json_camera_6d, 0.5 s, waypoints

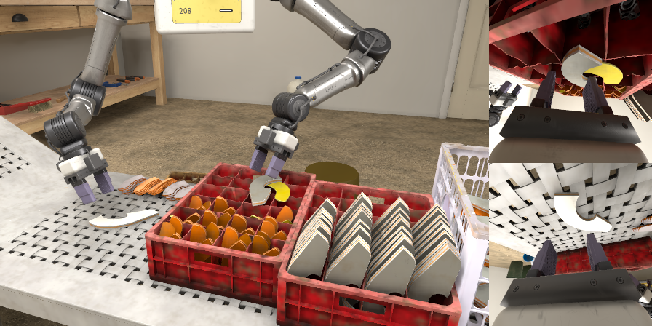R -367 75 977, 39 91 17, 41 -34 84, 52. L 50 16 996, -39 92 -1, 68 28 -68, 48. Base. Camera 825, 0 -93 -37
{"right": {"position": [-0.367, 0.075, 0.977], "rotation": [-0.824, 0.255, 0.506, 0.413, -0.340, 0.845], "gripper": 0.052}, "left": {"position": [0.050, 0.016, 0.996], "rotation": [0.623, 0.278, 0.732, 0.676, 0.279, -0.682], "gripper": 0.048}, "base": [0.000, 0.000, 0.000]}

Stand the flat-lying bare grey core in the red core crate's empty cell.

{"right": {"position": [-0.366, 0.075, 0.977], "rotation": [-0.824, 0.254, 0.506, 0.414, -0.340, 0.844], "gripper": 0.052}, "left": {"position": [0.050, 0.029, 1.001], "rotation": [0.623, 0.279, 0.731, 0.677, 0.277, -0.682], "gripper": 0.048}, "base": [0.000, 0.000, 0.001]}
